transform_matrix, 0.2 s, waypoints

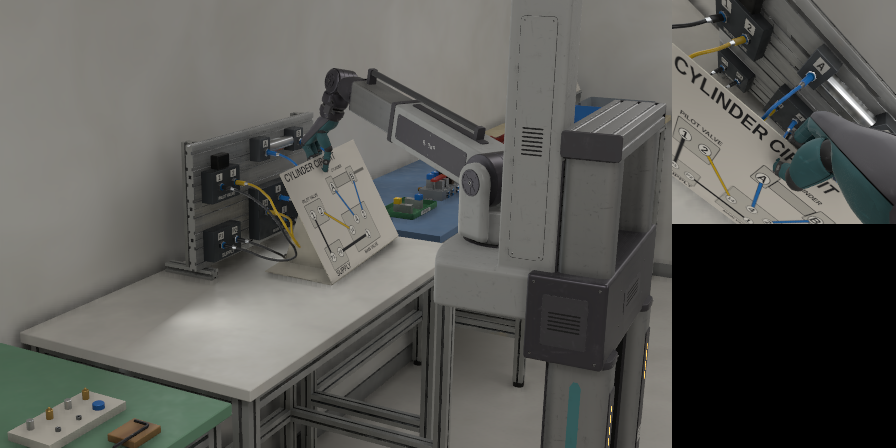R 640 -299 248, -30 -2 -95, 95 7 -30, 0, tips 15 42 122, 20 53 121, 5 52 123, -12 52 120, -27 63 107. Base. Camera -571 1953 809, 44 -85 -27, -89 -46 0
matrix: -0.076 0.951 -0.301 0.640 0.997 0.074 -0.015 -0.299 0.008 -0.302 -0.953 0.248; gripper: 0.000; thumb: 0.015 0.042 0.122; index: 0.020 0.053 0.121; middle: 0.005 0.052 0.123; ring: -0.012 0.052 0.120; little: -0.027 0.063 0.107
base: 0.000 0.000 0.000

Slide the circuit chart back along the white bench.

matrix: -0.072 0.952 -0.296 0.640 0.997 0.072 -0.013 -0.299 0.009 -0.296 -0.955 0.249; thumb: 0.017 0.073 0.104; index: 0.020 0.034 0.112; middle: 0.005 0.043 0.117; ring: -0.011 0.046 0.118
